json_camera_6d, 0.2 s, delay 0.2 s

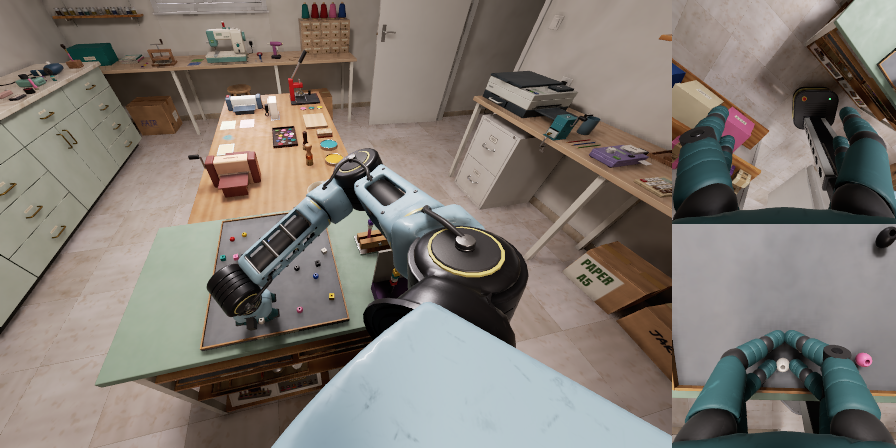R -189 222 607, -7 49 87, 97 -17 17, 0, tips 19 -6 132, 19 8 132, -19 13 131, -19 -16 131. L -470 279 93, 0 70 72, 58 -58 57, 112, tips 19 66 131, 19 -66 131, -19 -66 131, -19 66 131. Base. Head -54 46. Camera 620, 0 -70 -72
{"right": {"position": [-0.189, 0.222, 0.607], "rotation": [-0.226, -0.855, 0.466, 0.972, -0.166, 0.167], "gripper": 0.000, "thumb": [0.019, -0.006, 0.132], "index": [0.019, 0.008, 0.132], "middle": [-0.019, 0.013, 0.131], "ring": [-0.019, -0.016, 0.131]}, "left": {"position": [-0.470, 0.279, 0.093], "rotation": [-0.813, -0.418, 0.405, 0.582, -0.583, 0.567], "gripper": 0.112, "thumb": [0.019, 0.066, 0.131], "index": [0.019, -0.066, 0.131], "middle": [-0.019, -0.066, 0.131], "ring": [-0.019, 0.066, 0.131]}, "base": [0.000, 0.000, 0.000], "head": [-0.950, 0.801]}

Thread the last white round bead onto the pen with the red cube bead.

{"right": {"position": [-0.189, 0.222, 0.607], "rotation": [-0.227, -0.855, 0.466, 0.972, -0.167, 0.167], "gripper": 0.000, "thumb": [0.019, -0.004, 0.130], "index": [0.019, 0.004, 0.129], "middle": [-0.019, 0.006, 0.129], "ring": [-0.019, -0.010, 0.129]}, "left": {"position": [-0.470, 0.279, 0.093], "rotation": [-0.813, -0.418, 0.405, 0.582, -0.583, 0.567], "gripper": 0.112, "thumb": [0.019, 0.066, 0.131], "index": [0.019, -0.066, 0.131], "middle": [-0.019, -0.066, 0.131], "ring": [-0.019, 0.066, 0.131]}, "base": [0.000, 0.000, 0.000], "head": [-0.949, 0.801]}
